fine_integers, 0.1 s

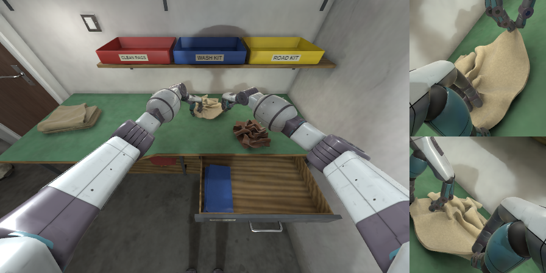R 962 -140 873, 21 11 -97, 87 43 24, 0, tips 20 48 152, 26 68 153, 5 68 154. L 988 61 822, 2 -2 -100, -74 67 -3, 40, tips 21 -28 154, 30 -87 155, 6 -90 155. Base. Head 0 49. Camera 180 -1 1465, 66 0 -75, 0 -100 0
96170,-14042,87338,15889,25500,3188,0,1976,4789,15180,2550,6776,15339,547,6846,15356,98809,6072,82194,-12705,28568,-383,3963,2132,-2836,15391,2992,-8725,15535,560,-8955,15497,0,0,0,-7,8485

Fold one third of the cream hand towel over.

96233,-14010,87331,15897,25501,3182,0,2577,7781,13885,2862,4774,14461,676,5917,14901,98890,6022,81639,-12739,28608,-311,3409,2129,-3376,15231,2988,-8119,15375,605,-8983,15441,-1,4,4,-2,8482
